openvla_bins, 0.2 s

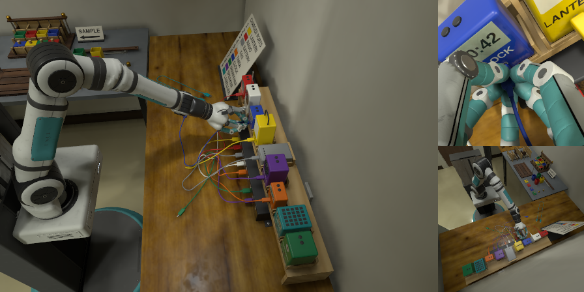R 91 -85 1099, 85 23 47, -51 58 63, 5, tips 0 -16 143, 11 -4 146, 5 6 144, -6 5 144, -12 -3 145. Base. Camera 906, 1 -63 -78

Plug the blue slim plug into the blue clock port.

128 128 128 128 128 128 13 128 128 128 128 128 128 128 128 128 128 128 128 128 128 128 128 128 128
